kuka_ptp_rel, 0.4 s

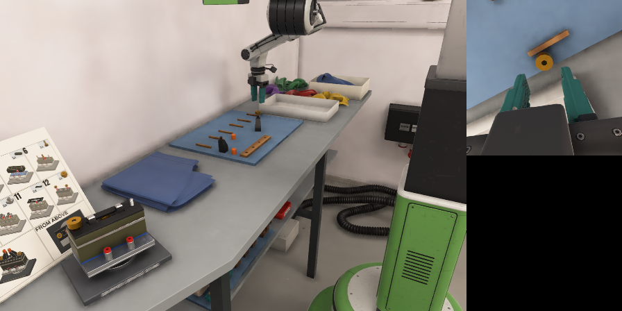R joints 84 86 -116 77 92 -64 -77, 679 -502 941, 0 0 -100, 94 -34 0, 42. Torso joints 551. Base. Camera -35 934 1397, 47 -78 -42, -86 -50 -3

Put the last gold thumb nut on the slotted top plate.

PTP_REL {A1 -2.26, A2 -4.13, A3 -2.29, A4 -5.64, A5 -0.35, A6 3.34, A7 -1.22}
SET_torso({t1 -0.8})
